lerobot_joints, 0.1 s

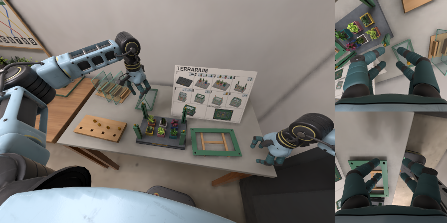R joints 96 78 -114 121 -99 74 30, 385 -318 120, 1 1 -100, -97 -24 -1, 46, tips 19 -31 131, 19 31 131, -19 30 131, -19 -30 131. L joints 85 53 -82 95 -92 94 111, 504 258 221, 0 0 -100, 35 94 0, 24, tips 19 20 131, 19 -20 131, -19 -20 131, -19 19 131. Torso joints 763. Base. Head 15 53. Camera 124 17 635, 58 16 -80, 26 -97 0
{"right_j1.pos": 96.1, "right_j2.pos": 78.2, "right_j3.pos": -113.9, "right_j4.pos": 121.2, "right_j5.pos": -98.5, "right_j6.pos": 73.6, "right_j7.pos": 30.3, "right_grip.pos": 41, "right_thumb_x.pos": 18.6, "right_thumb_y.pos": -30.7, "right_thumb_z.pos": 131.4, "right_index_x.pos": 18.6, "right_index_y.pos": 31.0, "right_index_z.pos": 131.3, "right_middle_x.pos": -18.6, "right_middle_y.pos": 30.0, "right_middle_z.pos": 131.3, "right_ring_x.pos": -18.6, "right_ring_y.pos": -30.0, "right_ring_z.pos": 131.3, "left_j1.pos": 84.9, "left_j2.pos": 53.2, "left_j3.pos": -81.7, "left_j4.pos": 94.8, "left_j5.pos": -92.4, "left_j6.pos": 94.4, "left_j7.pos": 111.1, "left_grip.pos": 21, "left_thumb_x.pos": 18.6, "left_thumb_y.pos": 19.8, "left_thumb_z.pos": 131.1, "left_index_x.pos": 18.6, "left_index_y.pos": -20.1, "left_index_z.pos": 130.9, "left_middle_x.pos": -18.6, "left_middle_y.pos": -19.6, "left_middle_z.pos": 130.7, "left_ring_x.pos": -18.6, "left_ring_y.pos": 19.4, "left_ring_z.pos": 131.0, "t1.pos": 763.5, "forward.pos": 0.0, "left.pos": 0.0, "turn_left.pos": 0.0, "pan.pos": 14.8, "tilt.pos": 53.0}

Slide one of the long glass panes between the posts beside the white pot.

{"right_j1.pos": 96.2, "right_j2.pos": 78.4, "right_j3.pos": -113.9, "right_j4.pos": 121.4, "right_j5.pos": -98.6, "right_j6.pos": 73.7, "right_j7.pos": 30.4, "right_grip.pos": 40, "right_thumb_x.pos": 18.6, "right_thumb_y.pos": -30.6, "right_thumb_z.pos": 131.3, "right_index_x.pos": 18.6, "right_index_y.pos": 31.4, "right_index_z.pos": 131.2, "right_middle_x.pos": -18.6, "right_middle_y.pos": 30.3, "right_middle_z.pos": 131.4, "right_ring_x.pos": -18.6, "right_ring_y.pos": -30.3, "right_ring_z.pos": 131.3, "left_j1.pos": 84.9, "left_j2.pos": 53.3, "left_j3.pos": -81.7, "left_j4.pos": 95.0, "left_j5.pos": -92.4, "left_j6.pos": 94.4, "left_j7.pos": 111.2, "left_grip.pos": 21, "left_thumb_x.pos": 18.6, "left_thumb_y.pos": 20.0, "left_thumb_z.pos": 131.2, "left_index_x.pos": 18.6, "left_index_y.pos": -19.5, "left_index_z.pos": 131.0, "left_middle_x.pos": -18.6, "left_middle_y.pos": -18.9, "left_middle_z.pos": 130.6, "left_ring_x.pos": -18.6, "left_ring_y.pos": 19.5, "left_ring_z.pos": 130.9, "t1.pos": 763.5, "forward.pos": 38.4, "left.pos": 43.3, "turn_left.pos": -0.1, "pan.pos": 14.8, "tilt.pos": 53.0}
